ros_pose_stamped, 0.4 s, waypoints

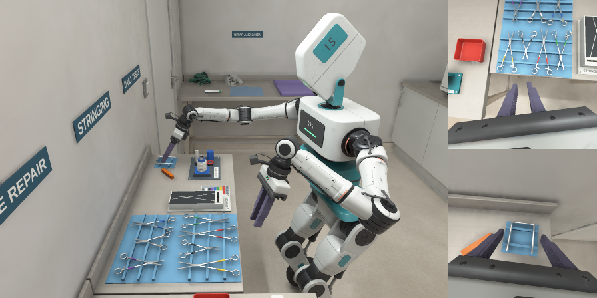R 712 -384 49, 48 -15 -86, -30 -95 0, 102. L 480 320 130, 33 0 -94, 0 -100 0, 26. Base. Camera 777 1108 778, -21 -88 -43, -97 24 0
right_pose: {position: {x: 0.7117, y: -0.3840, z: 0.0489}, orientation: {x: 0.954, y: -0.146, z: 0.257, w: 0.038}}
right_gripper: {position: 0.1020}
left_pose: {position: {x: 0.4799, y: 0.3200, z: 0.1299}, orientation: {x: -0.985, y: 0.001, z: -0.170, w: 0.001}}
left_gripper: {position: 0.0260}
base: {forward: 0.0000, left: 0.0000, turn_left: 0.000}

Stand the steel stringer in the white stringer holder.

right_pose: {position: {x: 0.7107, y: -0.3824, z: 0.0227}, orientation: {x: 0.955, y: -0.146, z: 0.257, w: 0.037}}
left_pose: {position: {x: 0.4798, y: 0.3201, z: 0.1299}, orientation: {x: -0.986, y: 0.000, z: -0.170, w: 0.001}}
